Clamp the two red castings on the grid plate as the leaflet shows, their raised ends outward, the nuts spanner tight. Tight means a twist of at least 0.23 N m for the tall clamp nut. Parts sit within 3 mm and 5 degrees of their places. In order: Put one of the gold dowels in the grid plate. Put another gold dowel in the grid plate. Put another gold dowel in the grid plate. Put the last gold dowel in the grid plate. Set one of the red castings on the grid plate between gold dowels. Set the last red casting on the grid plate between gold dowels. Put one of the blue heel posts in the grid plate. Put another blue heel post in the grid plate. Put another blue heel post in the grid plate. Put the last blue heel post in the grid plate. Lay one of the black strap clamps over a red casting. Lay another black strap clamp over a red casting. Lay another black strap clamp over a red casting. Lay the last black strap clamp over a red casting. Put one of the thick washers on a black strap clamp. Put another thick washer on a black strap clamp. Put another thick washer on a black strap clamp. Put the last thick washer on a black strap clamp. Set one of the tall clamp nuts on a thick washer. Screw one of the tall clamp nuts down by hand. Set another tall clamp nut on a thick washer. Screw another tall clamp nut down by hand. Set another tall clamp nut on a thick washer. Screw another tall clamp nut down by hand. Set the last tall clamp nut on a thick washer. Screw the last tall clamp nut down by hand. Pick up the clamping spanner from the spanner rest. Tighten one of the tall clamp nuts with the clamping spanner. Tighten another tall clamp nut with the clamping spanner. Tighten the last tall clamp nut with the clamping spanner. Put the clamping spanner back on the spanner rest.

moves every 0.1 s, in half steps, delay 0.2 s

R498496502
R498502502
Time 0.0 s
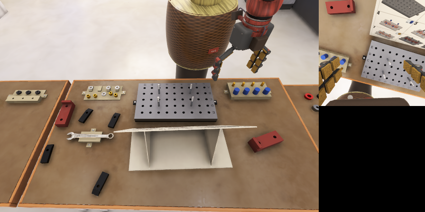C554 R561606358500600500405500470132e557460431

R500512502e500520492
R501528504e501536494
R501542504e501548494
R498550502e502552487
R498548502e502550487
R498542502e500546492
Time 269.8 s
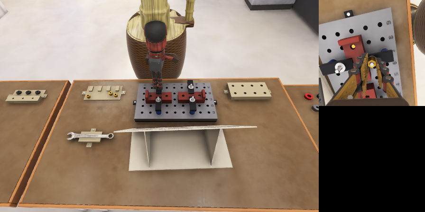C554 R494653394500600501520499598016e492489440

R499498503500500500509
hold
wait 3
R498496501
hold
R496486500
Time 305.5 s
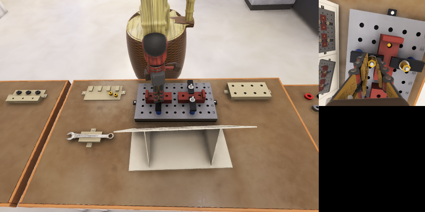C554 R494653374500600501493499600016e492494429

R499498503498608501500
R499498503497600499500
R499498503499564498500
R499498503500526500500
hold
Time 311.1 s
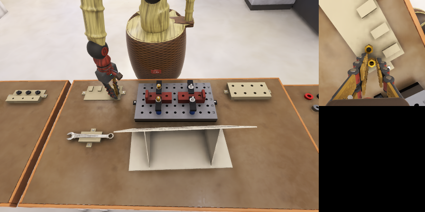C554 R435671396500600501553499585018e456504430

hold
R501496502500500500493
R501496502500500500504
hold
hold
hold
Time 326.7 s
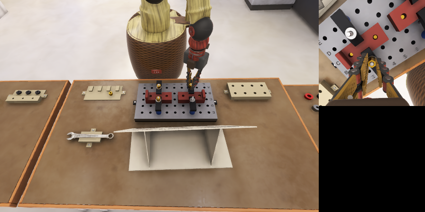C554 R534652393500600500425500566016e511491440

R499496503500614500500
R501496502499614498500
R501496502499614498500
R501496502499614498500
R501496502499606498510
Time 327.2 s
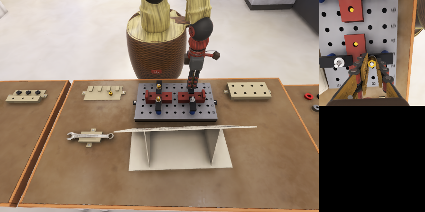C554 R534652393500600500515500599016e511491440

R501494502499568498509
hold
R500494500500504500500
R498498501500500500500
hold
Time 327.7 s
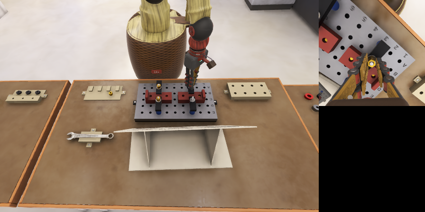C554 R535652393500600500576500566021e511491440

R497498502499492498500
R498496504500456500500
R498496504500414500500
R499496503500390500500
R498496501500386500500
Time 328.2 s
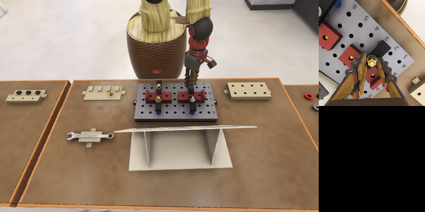C554 R534652393500600500568500574025e511491440

R498496501500388500500
R497498502500388500500
R497498502500386500500
R498498504500386500500
R499496503500386500500
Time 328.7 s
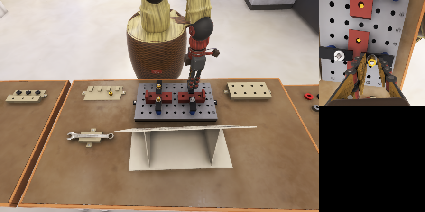C554 R535652393500600500486500599025e511491440

R499496503500386500500
R498496501500386500500
R498498501500388500500
R497498502500388500500
R497496502500386500500
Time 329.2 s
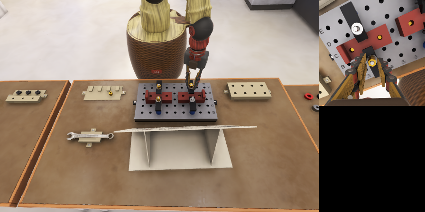C554 R535652393500600500405500531025e511491440

R497496502500386500500
R498496501500386500500
R499498503500388500500
R499498503500388500500
R499498503500386500500
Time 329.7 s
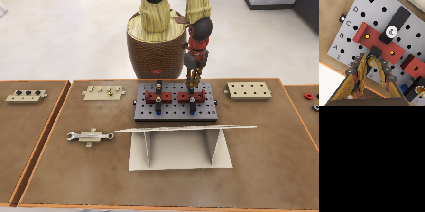C554 R534652393500600501423500436025e511491440

R498496501499386498500
R498496501499386498500
R497496502498388501500
R498496504498386501500
R499496503500386500500
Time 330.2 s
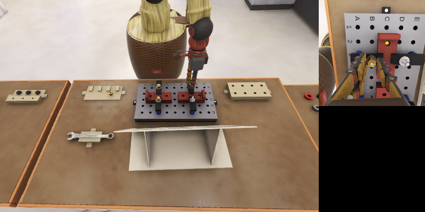C554 R535652393500600501502501400025e511491440

R498498501500386500500
R498498501500394500500
R497498502500432500500
hold
R498496504500496500500
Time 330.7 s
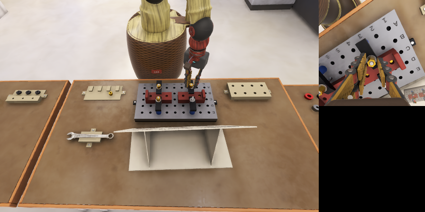C554 R534652393500600500590500456025e511491440

R499496503500500500488
hold
hold
hold
hold
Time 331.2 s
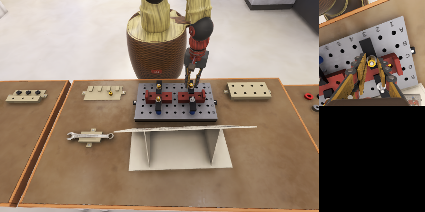C554 R535652393500600501595500467025e511491440

hold
hold
hold
R498496501499500498496
hold
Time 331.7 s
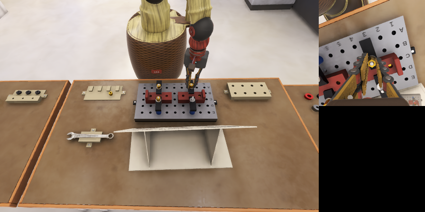C554 R534652393500600501594500467016e511491440

hold
hold
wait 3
R498496501500544500500
R498496501500590500500
R498496501500612500500
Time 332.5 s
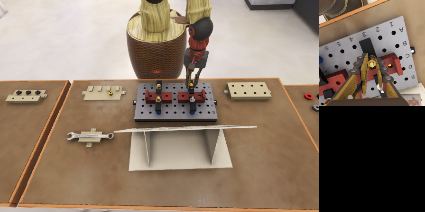C554 R534652393500600501594500467016e511491440

R498496501500612500500
R498496501500614500500
R497496502500614500500
R497496502500614500500
R498496504500612500500
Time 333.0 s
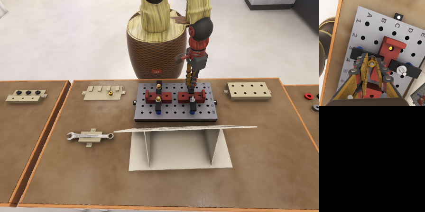C554 R535652393500600501523500403016e511491440

R498496504500612500500
R498496504500614500500
R498496504500614500500
R498496504500614500500
R498496504500614500500
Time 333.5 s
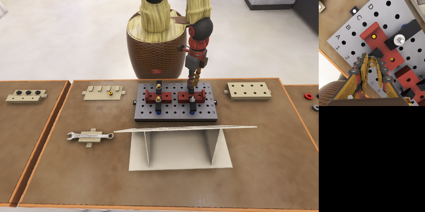C554 R534652393500600500430500428016e511491440

R498496504500614500500
R499496503500614500500
R499496503500612500500
R499496503500612500500
R499496503499608498500
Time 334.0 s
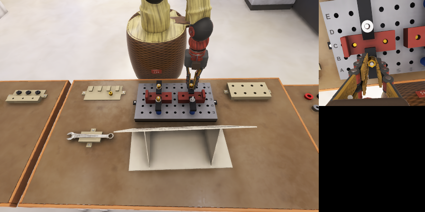C554 R534652393500600500402500521016e511491440

R499496503499584498500
R499496503500556500500
R499496503500542500500
R499496503499538498500
R499496503499538498500
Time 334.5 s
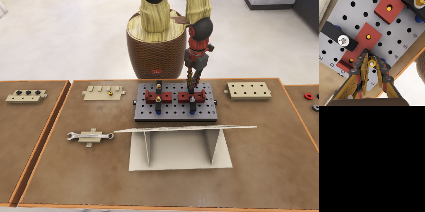C554 R534652393500600500442499581016e511491440

R499496503500542500500
R499496503500566500500
R499496503499594498500
R501496502499610498500
R501496502499614498500
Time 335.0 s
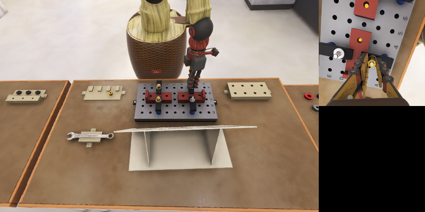C554 R534652393500600500476500597016e511491440

R501496502500614500500
R501496502500606500510
R500496500499568498509
hold
R498496501499504498500
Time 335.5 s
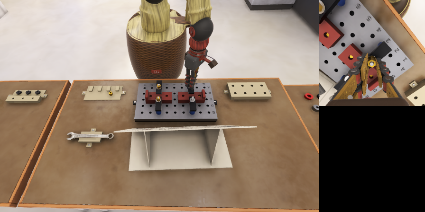C554 R534652393499600501572500569016e512491440

hold
hold
R499498503500492500500
R499498503500458500500
R499496503500418500500
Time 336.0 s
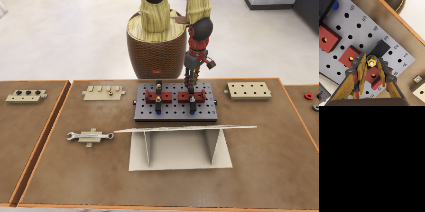C554 R534652393500600500576500565025e511491440

R497496502500398500500
R497496502500394500500
R497498502500392500500
R498498501500392500500
R499496503500392500500
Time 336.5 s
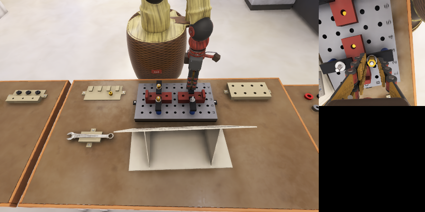C554 R534652393500600500510500599025e511491440

R499496503500394500500
R497496502500394500500
R497498502500394500500
R498496501500392500500
R499496503500392500500
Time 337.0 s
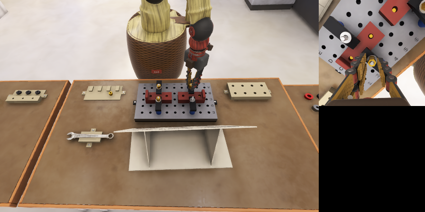C554 R534652393500600500425500566025e511491440

R498496501500392500500
R497498502500394500500
R497498502500394500500
R499498503500392500500
R499496503500392500500
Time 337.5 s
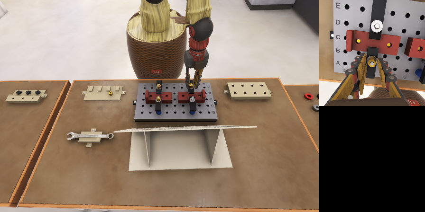C554 R534652393500600500401500486025e511491440

R499496503500394500500
R497496502500394500500
R497498502500392500500
R498498501500392500500
R499496503500400500500
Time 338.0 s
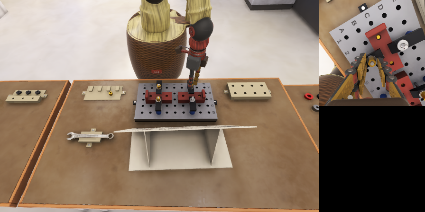C554 R534652393500600501454500411025e511491440

R499496503499436498500
R497496502499474498500
R497498502
R498496501500500500488
hold
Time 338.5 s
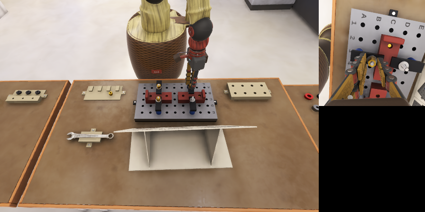C554 R534652393500600500519500402025e511491440

hold
hold
hold
hold
hold
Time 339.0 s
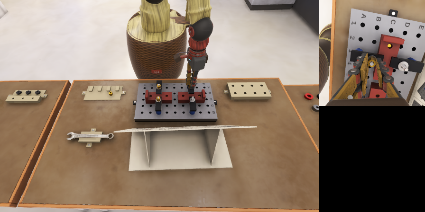C554 R534652393500600501519501402017e511491440

R498498504498500501496
hold
R498498504500500500500
hold
hold
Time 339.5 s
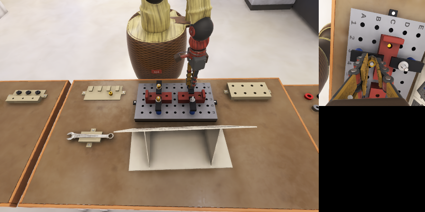C554 R535652393500600500519500402016e511491440

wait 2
R497498502500546500500
R497498502500590500500
R498498504500612500500
R498498504500614500500
R498498504500614500500
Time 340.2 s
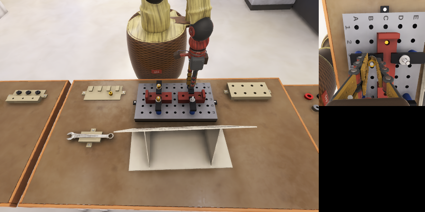C554 R534652393500600500489500401016e511491440

R498498504499614498500
R498498504499614498500
R498498504500614500500
R499498503502612499500
R499498503502612499500
